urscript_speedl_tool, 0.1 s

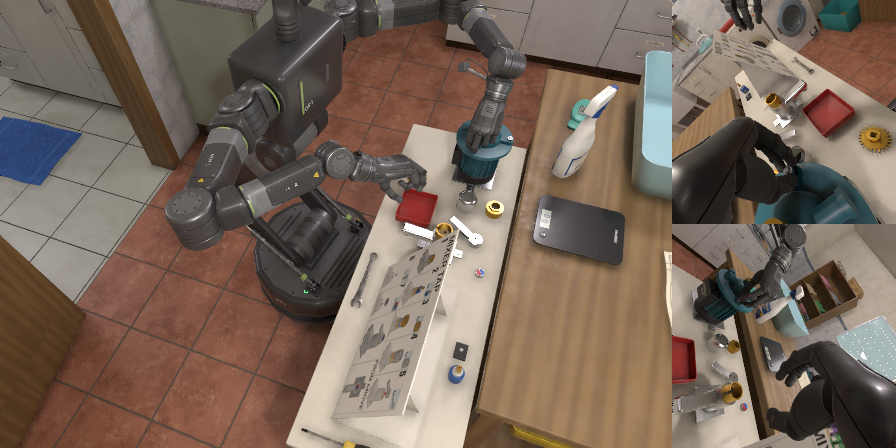R 129 912 718, 43 88 -18, 83 -31 47, 35, tips 15 22 124, 23 72 126, 6 72 125, -10 40 66, -21 39 59. L 336 1002 949, 0 100 1, 44 -1 90, 5, tips 15 -36 125, 24 -55 125, 6 -57 125, -9 -40 60, -21 -39 55. Base. Camera 1976, -3 82 57, 100 4 0

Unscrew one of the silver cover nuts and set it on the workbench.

speedl(in_tool([0.000, 0.000, 0.000, 0.00, 0.00, 0.00]), a=5) # right
rq_move(160) # right
set_thumb([0.000, 0.000, 0.000]) # right
set_index([0.000, 0.000, 0.000]) # right
set_middle([0.000, 0.000, 0.000]) # right
set_ring([0.000, 0.000, 0.000]) # right
set_little([0.000, 0.000, 0.000]) # right
speedl(in_tool([0.003, -0.003, -0.001, 0.01, 0.01, -1.39]), a=5) # left
rq_move(255) # left
set_thumb([0.000, 0.000, 0.000]) # left
set_index([0.000, 0.000, 0.000]) # left
set_middle([0.000, 0.000, 0.000]) # left
set_ring([-0.009, -0.009, -0.005]) # left
set_little([-0.003, -0.011, -0.012]) # left
set_base([0.000, 0.000, 0.00])
